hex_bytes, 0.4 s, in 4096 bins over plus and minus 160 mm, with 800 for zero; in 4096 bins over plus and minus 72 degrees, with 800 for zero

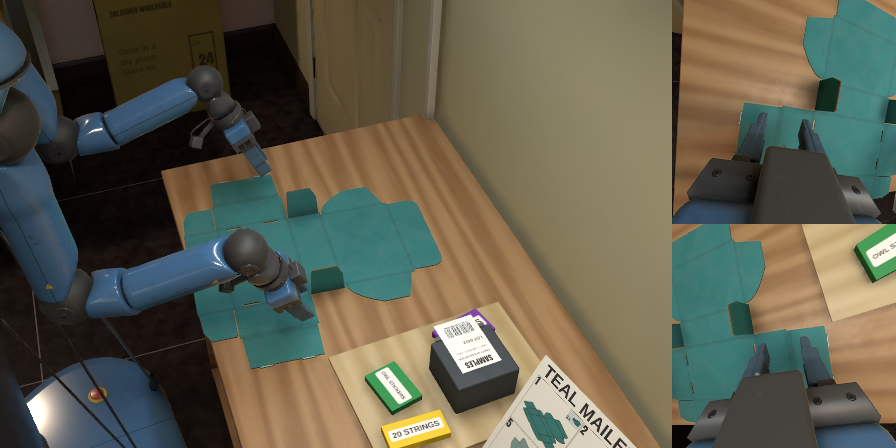R -85 1239 1100, 37 88 29, 24 21 -95, 46. L -186 1241 1507, 46 88 -8, 23 -21 -95, 46. Base. Camera 1331, -1 69 73, 100 2 0

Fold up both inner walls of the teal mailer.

563AB69907527FF7A483C56C5589868B07FA85882F800800800
